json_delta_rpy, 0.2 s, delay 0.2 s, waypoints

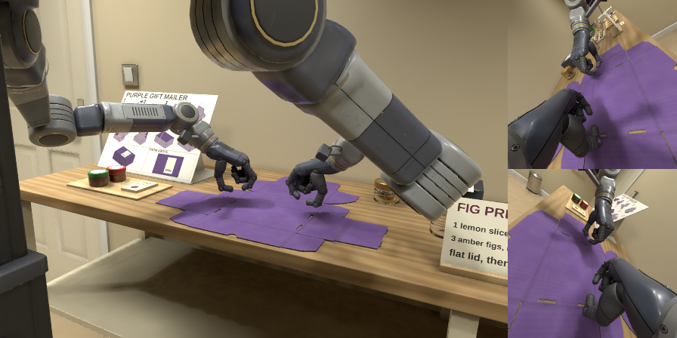R 576 -90 35, 6 16 -98, 33 93 17, 10, tips 17 29 107, 18 65 107, 6 43 74, -10 40 66, -22 39 59. L 575 86 35, 6 -16 -98, -34 92 -17, 10, tips 18 -29 106, 18 -65 108, 6 -43 74, -10 -40 66, -21 -39 60. Base. Camera -258 -387 329, 86 45 -23, 46 -89 2

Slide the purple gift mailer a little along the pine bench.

{"right": {"position": {"x": 0.3, "y": -0.7, "z": -7.4}, "rotation": {"roll": -0.1, "pitch": -0.1, "yaw": 0.1}, "grip": 0.10, "thumb": {"thumb_x": 0.0, "thumb_y": -0.1, "thumb_z": 0.3}, "index": {"index_x": -0.1, "index_y": 0.1, "index_z": 0.1}, "middle": {"middle_x": 0.0, "middle_y": 0.4, "middle_z": 0.1}, "ring": {"ring_x": -0.5, "ring_y": 0.0, "ring_z": 0.0}, "little": {"little_x": 0.2, "little_y": -0.4, "little_z": 0.0}}, "left": {"position": {"x": -0.3, "y": -0.3, "z": -6.4}, "rotation": {"roll": 0.0, "pitch": 0.1, "yaw": -0.1}, "thumb": {"thumb_x": 0.1, "thumb_y": 0.2, "thumb_z": 0.1}, "index": {"index_x": 0.0, "index_y": -0.1, "index_z": 0.1}, "middle": {"middle_x": 0.1, "middle_y": -0.8, "middle_z": 0.0}, "ring": {"ring_x": -0.2, "ring_y": 0.6, "ring_z": 0.1}, "little": {"little_x": 0.2, "little_y": 0.1, "little_z": -0.1}}, "base": {"forward": -0.4, "left": -0.5, "turn_left": 0.0}}
